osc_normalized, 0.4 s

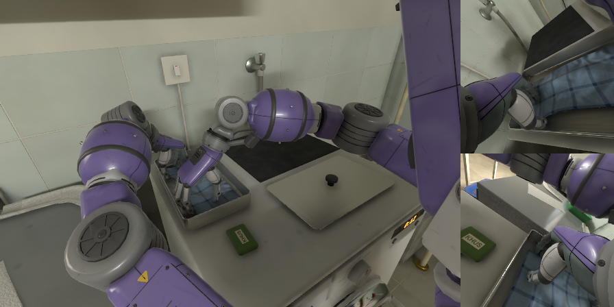R 546 154 22, 0 -5 -100, 1 100 -5, 43, tips 15 18 124, 21 76 125, 4 76 125, -13 77 121. L 724 168 21, 11 4 -99, -43 90 -1, 38, tips 15 -20 124, 21 -73 125, 4 -74 125, -12 -74 121. Base. Camera 161 283 376, 77 -42 -49, -50 -86 -5

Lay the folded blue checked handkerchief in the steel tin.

[-0.001, 0.006, -0.001, 0.000, 0.000, 0.000, 0.28, -0.001, 0.031, 0.000, 0.000, -0.032, 0.000, 0.000, -0.033, -0.001, 0.000, -0.032, 0.000, -0.004, 0.001, -0.005, 0.000, 0.000, 0.000, 0.38, 0.000, -0.033, 0.000, 0.000, 0.025, 0.000, 0.000, 0.032, 0.000, 0.000, 0.032, 0.000, 0.000, 0.000, 0.000]
